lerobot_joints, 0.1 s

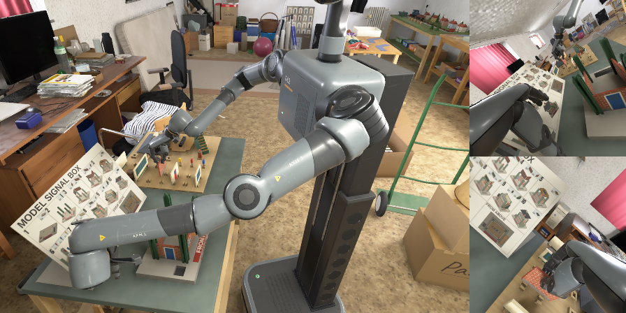R joints 13 67 -45 106 19 -51 74, 553 -348 127, 1 0 -100, 96 -27 1, 1, tips 17 38 123, 24 55 125, 6 55 124, -13 41 57. L joints 58 20 -24 29 92 -74 -87, 684 126 154, 3 -27 -96, -13 95 -27, 96, tips 17 13 122, 29 -106 123, 6 -107 125, -18 -107 121. Torso joints 780. Base. Camera 475 682 829, -20 -80 -57, -97 23 1
{"right_j1.pos": 13.2, "right_j2.pos": 66.6, "right_j3.pos": -44.9, "right_j4.pos": 106.1, "right_j5.pos": 18.8, "right_j6.pos": -51.5, "right_j7.pos": 73.7, "right_grip.pos": 1, "right_thumb_x.pos": 17.0, "right_thumb_y.pos": 37.6, "right_thumb_z.pos": 123.0, "right_index_x.pos": 24.2, "right_index_y.pos": 55.4, "right_index_z.pos": 124.5, "right_middle_x.pos": 5.6, "right_middle_y.pos": 55.0, "right_middle_z.pos": 124.4, "right_ring_x.pos": -13.4, "right_ring_y.pos": 41.5, "right_ring_z.pos": 57.5, "left_j1.pos": 58.0, "left_j2.pos": 20.4, "left_j3.pos": -23.9, "left_j4.pos": 29.2, "left_j5.pos": 92.2, "left_j6.pos": -74.3, "left_j7.pos": -87.3, "left_grip.pos": 100, "left_thumb_x.pos": 16.9, "left_thumb_y.pos": 12.7, "left_thumb_z.pos": 121.9, "left_index_x.pos": 29.1, "left_index_y.pos": -106.0, "left_index_z.pos": 123.5, "left_middle_x.pos": 5.6, "left_middle_y.pos": -106.9, "left_middle_z.pos": 124.6, "left_ring_x.pos": -18.0, "left_ring_y.pos": -107.0, "left_ring_z.pos": 121.0, "t1.pos": 780.1, "forward.pos": 0.0, "left.pos": 0.0, "turn_left.pos": 0.0}

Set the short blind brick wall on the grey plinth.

{"right_j1.pos": 14.9, "right_j2.pos": 71.9, "right_j3.pos": -45.8, "right_j4.pos": 112.1, "right_j5.pos": 23.7, "right_j6.pos": -48.7, "right_j7.pos": 67.8, "right_grip.pos": 0, "right_thumb_x.pos": 17.9, "right_thumb_y.pos": 44.2, "right_thumb_z.pos": 121.1, "right_index_x.pos": 24.2, "right_index_y.pos": 51.8, "right_index_z.pos": 123.3, "right_middle_x.pos": 5.6, "right_middle_y.pos": 51.6, "right_middle_z.pos": 122.4, "right_ring_x.pos": -13.2, "right_ring_y.pos": 41.3, "right_ring_z.pos": 57.5, "left_j1.pos": 58.7, "left_j2.pos": 20.0, "left_j3.pos": -23.8, "left_j4.pos": 27.6, "left_j5.pos": 92.2, "left_j6.pos": -74.3, "left_j7.pos": -88.2, "left_grip.pos": 100, "left_thumb_x.pos": 16.8, "left_thumb_y.pos": 12.6, "left_thumb_z.pos": 122.0, "left_index_x.pos": 29.1, "left_index_y.pos": -106.0, "left_index_z.pos": 123.5, "left_middle_x.pos": 5.6, "left_middle_y.pos": -106.9, "left_middle_z.pos": 124.6, "left_ring_x.pos": -18.0, "left_ring_y.pos": -107.0, "left_ring_z.pos": 121.0, "t1.pos": 781.4, "forward.pos": 0.0, "left.pos": 0.0, "turn_left.pos": 0.0}
